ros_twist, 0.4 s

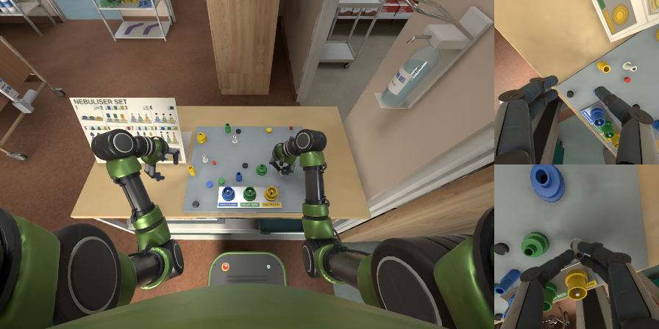R 493 -144 903, -1 -4 -100, -35 -93 4, 4, tips 0 -11 145, 12 10 146, -12 12 146. L 445 293 998, 0 0 -100, 77 -64 0, 56, tips 0 37 145, 12 -36 147, -12 -36 147. Base. Head 0 60. Camera 100 0 1631, 50 0 -87, 0 -100 0

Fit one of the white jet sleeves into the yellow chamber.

right_twist: {linear: {x: -0.159, y: 0.082, z: 0.057}, angular: {x: -0.06, y: 0.02, z: 0.00}}
right_gripper: {position: 0.000}
right_thumb: {thumb_x: 0.000, thumb_y: 0.006, thumb_z: 0.000}
right_index: {index_x: 0.000, index_y: -0.003, index_z: 0.000}
right_middle: {middle_x: 0.000, middle_y: -0.005, middle_z: -0.002}
left_twist: {linear: {x: 0.000, y: 0.000, z: 0.000}, angular: {x: 0.00, y: 0.00, z: 0.00}}
left_gripper: {position: 0.056}
left_thumb: {thumb_x: 0.000, thumb_y: 0.000, thumb_z: 0.000}
left_index: {index_x: 0.000, index_y: 0.000, index_z: 0.000}
left_middle: {middle_x: 0.000, middle_y: 0.000, middle_z: 0.000}
cmd_vel: {linear: {x: 0.000, y: 0.000}, angular: {z: 0.000}}
head: {pan: 0.00, tilt: 0.00}
